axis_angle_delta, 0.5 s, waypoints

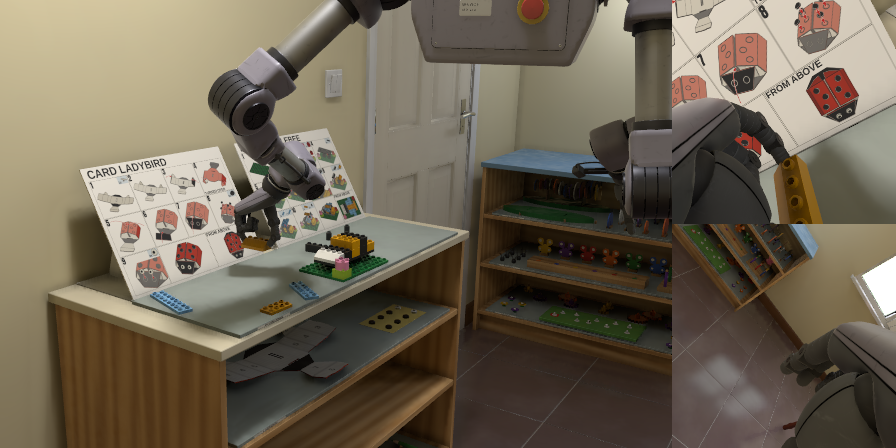R 376 -259 972, 3 -31 -95, 96 -24 11, 96, tips 15 -12 123, 26 105 124, 5 106 125, -16 106 122, -40 102 103. L 172 549 889, 0 0 -100, -7 -100 0, 38, tips 15 -11 118, 24 -84 119, 5 -43 69, -11 -40 61, -27 -38 55. Base. Camera -1306 -174 1361, 91 33 -25, 34 -94 1

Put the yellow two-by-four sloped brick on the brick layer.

right position: 0.0 0.0 0.0; rotation: -0.69 -0.72 -0.02 0.1; thumb: 0.0 0.0 0.0
left position: 5.8 -5.4 1.9; rotation: 0.00 0.00 -1.00 53.0; gripper: 2.3; thumb: 0.2 -0.8 -0.1; index: -0.1 1.0 -0.2; middle: 0.0 0.0 -0.3; ring: 0.0 -0.1 -0.4; little: 0.0 -0.1 -0.2
